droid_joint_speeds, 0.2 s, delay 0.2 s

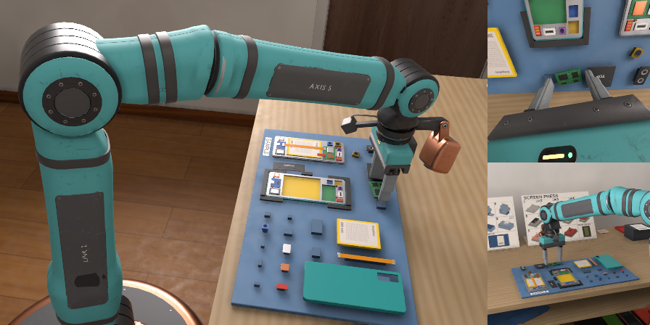R joints -25 2 104 0 75 16, 609 254 35, 0 0 -100, -15 99 0, 61. Camera 400 -477 666, -8 77 -64, 99 11 2

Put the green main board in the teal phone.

[0.00, 0.00, 0.01, 0.00, -0.01, 0.00, 0.48]
